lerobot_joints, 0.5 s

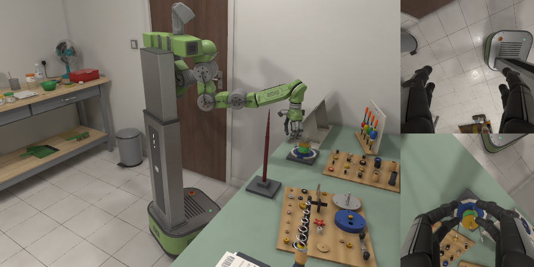R joints 52 3 82 26 56 -143 -62, 379 -577 151, 1 -1 -100, 39 92 -1, 31, tips 18 -24 146, 18 24 146, -18 23 146, -18 -23 146. L joints 99 -54 88 81 114 155 105, 37 471 102, 0 0 -100, 0 -100 0, 126, tips 18 74 147, 18 -74 147, -18 -74 147, -18 74 147. Torso joints 685. Base. Camera -799 -1528 820, 48 77 -41, 84 -54 -3
{"right_j1.pos": 51.9, "right_j2.pos": 3.5, "right_j3.pos": 82.0, "right_j4.pos": 25.9, "right_j5.pos": 56.5, "right_j6.pos": -143.3, "right_j7.pos": -62.4, "right_grip.pos": 25, "right_thumb_x.pos": 18.2, "right_thumb_y.pos": -23.6, "right_thumb_z.pos": 145.9, "right_index_x.pos": 18.4, "right_index_y.pos": 23.6, "right_index_z.pos": 145.8, "right_middle_x.pos": -18.4, "right_middle_y.pos": 23.1, "right_middle_z.pos": 145.7, "right_ring_x.pos": -18.4, "right_ring_y.pos": -23.0, "right_ring_z.pos": 145.7, "left_j1.pos": 99.2, "left_j2.pos": -54.3, "left_j3.pos": 88.4, "left_j4.pos": 81.4, "left_j5.pos": 113.8, "left_j6.pos": 155.0, "left_j7.pos": 104.7, "left_grip.pos": 100, "left_thumb_x.pos": 18.4, "left_thumb_y.pos": 74.0, "left_thumb_z.pos": 146.6, "left_index_x.pos": 18.4, "left_index_y.pos": -74.1, "left_index_z.pos": 146.5, "left_middle_x.pos": -18.4, "left_middle_y.pos": -74.1, "left_middle_z.pos": 146.5, "left_ring_x.pos": -18.4, "left_ring_y.pos": 74.1, "left_ring_z.pos": 146.5, "t1.pos": 685.2, "forward.pos": 0.0, "left.pos": 0.0, "turn_left.pos": 0.0}

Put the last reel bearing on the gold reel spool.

{"right_j1.pos": 60.8, "right_j2.pos": -25.4, "right_j3.pos": 95.7, "right_j4.pos": 39.6, "right_j5.pos": 55.5, "right_j6.pos": -142.1, "right_j7.pos": -50.1, "right_grip.pos": 20, "right_thumb_x.pos": 18.2, "right_thumb_y.pos": -21.8, "right_thumb_z.pos": 146.6, "right_index_x.pos": 18.4, "right_index_y.pos": 21.1, "right_index_z.pos": 146.7, "right_middle_x.pos": -18.4, "right_middle_y.pos": 21.6, "right_middle_z.pos": 146.6, "right_ring_x.pos": -18.4, "right_ring_y.pos": -21.7, "right_ring_z.pos": 146.5, "left_j1.pos": 99.0, "left_j2.pos": -54.6, "left_j3.pos": 88.8, "left_j4.pos": 81.3, "left_j5.pos": 113.6, "left_j6.pos": 155.2, "left_j7.pos": 104.6, "left_grip.pos": 100, "left_thumb_x.pos": 18.4, "left_thumb_y.pos": 74.0, "left_thumb_z.pos": 146.6, "left_index_x.pos": 18.4, "left_index_y.pos": -74.1, "left_index_z.pos": 146.5, "left_middle_x.pos": -18.4, "left_middle_y.pos": -74.1, "left_middle_z.pos": 146.5, "left_ring_x.pos": -18.4, "left_ring_y.pos": 74.1, "left_ring_z.pos": 146.5, "t1.pos": 684.1, "forward.pos": 0.0, "left.pos": 0.0, "turn_left.pos": 0.0}
